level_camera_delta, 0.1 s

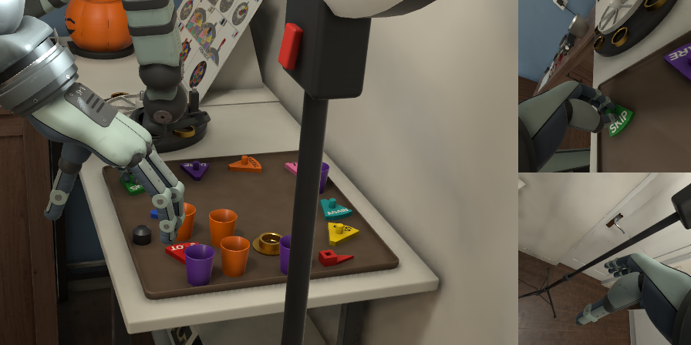R -100 351 619, 0 100 0, 100 0 -10, 81, tips 13 -10 103, 18 89 104, 3 90 105, -11 90 102. L -177 680 1338, 0 100 0, 72 0 -70, 4, tips 13 -32 104, 20 -49 105, 5 -48 105, -8 -34 52. Base. Camera 707, 3 44 90, 100 -6 0

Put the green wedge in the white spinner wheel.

R500500500 L500499500500500500496t501488496i499507497m500506497r500500499 B500500500
